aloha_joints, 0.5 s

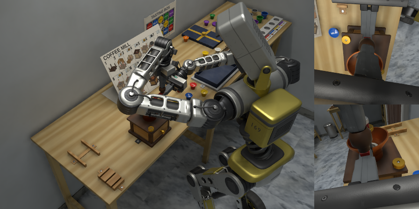R joints 71 11 -86 88 -39 31 -73, 361 213 172, -27 95 -18, 96 27 0, 0. L joints 110 56 -88 118 -71 101 -20, 362 213 235, 1 0 -100, -99 -10 0, 0. Torso joints 322. Base. Camera -490 832 1140, 59 -41 -70, -57 -82 0
[1.925, 0.979, -1.531, 2.058, -1.239, 1.765, -0.353, 0.00, 1.237, 0.187, -1.501, 1.527, -0.676, 0.544, -1.272, 0.00, 0.322, 0.000, 0.000, 0.000]

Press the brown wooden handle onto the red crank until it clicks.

[1.973, 0.976, -1.546, 2.039, -1.204, 1.783, -0.365, 0.00, 1.228, 0.179, -1.498, 1.522, -0.677, 0.541, -1.278, 0.00, 0.322, 0.000, 0.000, 0.000]
